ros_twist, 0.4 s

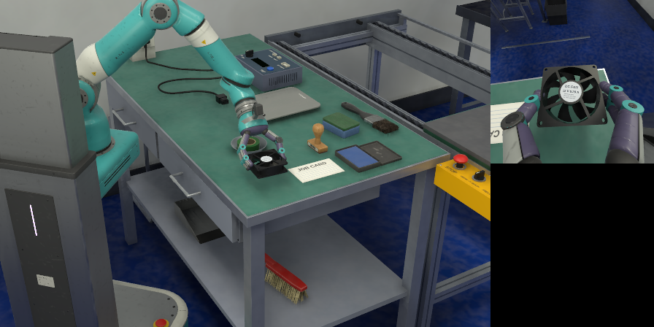R 68 -482 84, -61 -49 -63, -63 78 0, 75, tips 0 -47 122, 10 43 123, -10 43 123. Camera -1350 -864 918, 83 25 -50, 28 -96 -1

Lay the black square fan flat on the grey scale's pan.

twist: {linear: {x: 0.151, y: 0.018, z: 0.020}, angular: {x: -0.02, y: -0.03, z: 0.40}}
gripper: {position: 0.060}
thumb: {thumb_x: 0.000, thumb_y: 0.012, thumb_z: -0.003}
index: {index_x: 0.000, index_y: -0.012, index_z: -0.002}
middle: {middle_x: 0.000, middle_y: -0.012, middle_z: -0.002}
